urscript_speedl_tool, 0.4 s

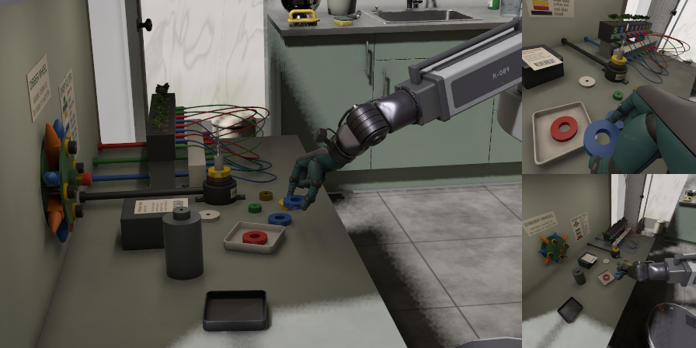R 66 594 1514, -38 90 -21, -45 2 89, 26, tips 15 14 122, 15 76 123, 7 33 70, -8 29 65, -16 31 56. Camera 1486, -1 33 94, 100 2 0

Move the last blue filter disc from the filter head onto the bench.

speedl(in_tool([-0.079, -0.122, 0.115, -0.02, 0.00, 0.05]), a=5)
rq_move(226)
set_thumb([0.000, 0.000, 0.000])
set_index([0.000, 0.000, 0.000])
set_middle([0.000, 0.000, 0.000])
set_ring([0.000, 0.000, 0.000])
set_little([0.000, 0.000, 0.000])
